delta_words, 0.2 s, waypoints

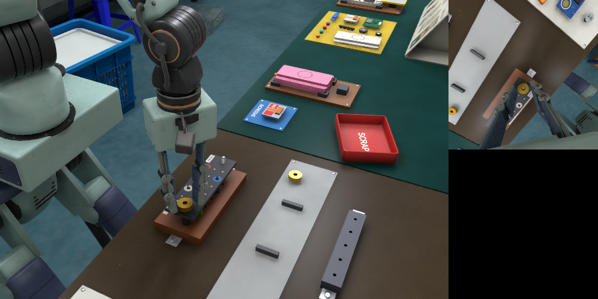R -64 530 577, 0 100 -1, -91 -1 -42, 34. Camera 613, 0 60 80, 100 0 0

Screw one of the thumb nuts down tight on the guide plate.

R down 1 ccw 35
